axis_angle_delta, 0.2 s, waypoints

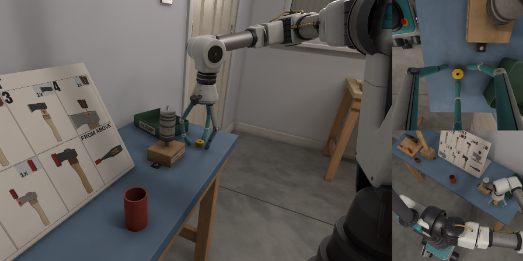R 411 -302 14, 0 0 -100, 80 -59 0, 54, tips 0 -33 200, 29 17 200, -29 17 199. Camera 246 391 392, 23 -87 -43, -95 -29 8

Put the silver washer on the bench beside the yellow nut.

position: 0.1 0.1 2.7; gripper: 5.4; thumb: 0.0 0.0 0.0; index: 0.1 0.0 0.0; middle: 0.0 0.0 0.0
